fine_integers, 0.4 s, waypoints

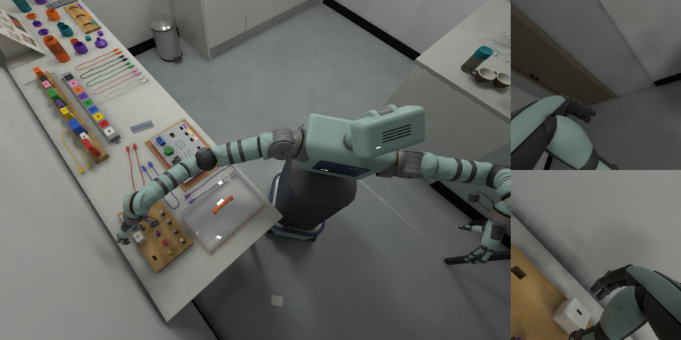R 501 -724 84, -1 1 -100, 79 -62 -1, 54, tips 13 6 105, 20 72 105, 5 73 106. L 352 370 306, 0 0 -100, -100 0 0, 81, tips 13 10 103, 18 -89 104, 3 -90 105. Base. Camera 591 -296 1019, -44 -3 -90, -18 98 6
50054,-72415,8406,-28175,-13674,95,5398,1263,578,10455,2004,7218,10535,508,7254,10570,35231,36953,30598,22213,-22186,25,8060,1269,1036,10330,1783,-8906,10425,345,-8956,10524,0,0,0

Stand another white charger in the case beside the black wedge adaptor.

50253,-72338,8141,-28235,-13757,60,5403,1269,577,10456,1998,7286,10526,504,7269,10572,35129,36959,30630,22213,-22185,40,8060,1268,1036,10330,1783,-8906,10425,345,-8955,10524,5,13,4
